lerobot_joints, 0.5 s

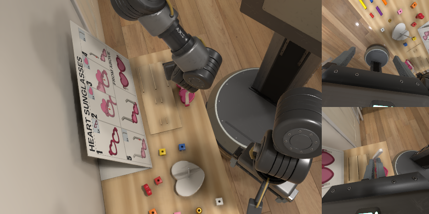R joints 108 4 -133 118 -75 32 -47, 343 -252 878, -40 -56 -73, -82 58 1, 7. L joints 119 18 -106 91 -84 27 160, 545 157 1049, 0 0 -100, 0 -100 0, 110. Torso joints 680. Base. Camera 744 122 1762, -25 -32 -91, -66 75 -8
{"right_j1.pos": 107.9, "right_j2.pos": 4.0, "right_j3.pos": -133.3, "right_j4.pos": 117.8, "right_j5.pos": -74.7, "right_j6.pos": 31.6, "right_j7.pos": -47.2, "right_grip.pos": 7, "left_j1.pos": 118.7, "left_j2.pos": 18.2, "left_j3.pos": -105.6, "left_j4.pos": 90.9, "left_j5.pos": -83.7, "left_j6.pos": 27.1, "left_j7.pos": 160.4, "left_grip.pos": 100, "t1.pos": 679.6, "forward.pos": 0.0, "left.pos": 0.0, "turn_left.pos": 0.0}

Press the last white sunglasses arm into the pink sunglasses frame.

{"right_j1.pos": 107.7, "right_j2.pos": 4.0, "right_j3.pos": -133.4, "right_j4.pos": 117.7, "right_j5.pos": -74.7, "right_j6.pos": 31.2, "right_j7.pos": -47.1, "right_grip.pos": 0, "left_j1.pos": 118.7, "left_j2.pos": 18.2, "left_j3.pos": -105.6, "left_j4.pos": 90.9, "left_j5.pos": -83.7, "left_j6.pos": 27.1, "left_j7.pos": 160.4, "left_grip.pos": 100, "t1.pos": 679.7, "forward.pos": 0.0, "left.pos": 0.0, "turn_left.pos": 0.0}
